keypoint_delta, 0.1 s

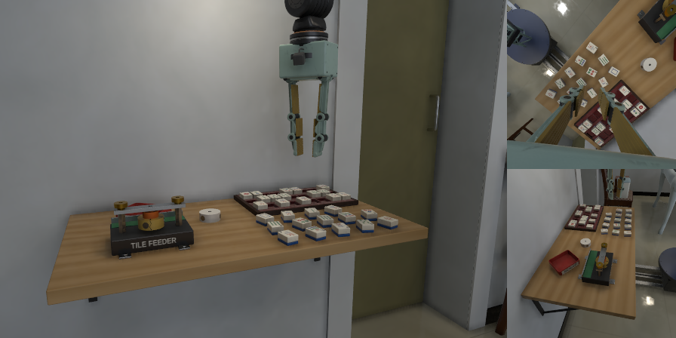R 134 111 911, 2 100 1, -84 1 54, 38. Camera 312, 0 18 98, 100 0 0

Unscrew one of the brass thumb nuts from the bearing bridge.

R451505484490500491502500506
